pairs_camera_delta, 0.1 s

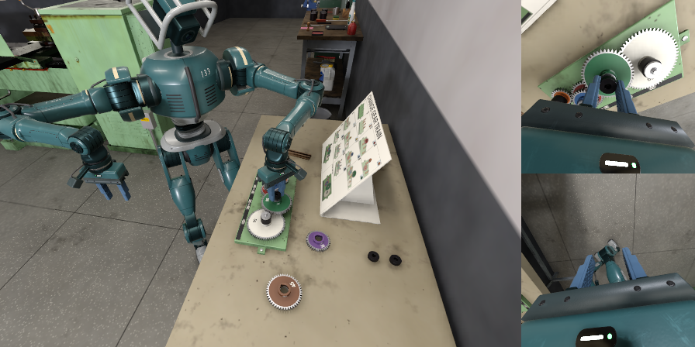R -451 70 814, 3 75 66, -100 -3 9, 50. L 52 68 836, 3 76 65, -81 40 -42, 28. Base. Camera 687, -3 -75 -66

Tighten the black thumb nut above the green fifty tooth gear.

R: position x=-1 y=+0 z=+0 | L: position x=-2 y=-1 z=+0 rotation rx=+0.9 ry=+22.0 rz=+19.3 grip=-28 | base forward=+0 left=+0 turn_left=+0.0
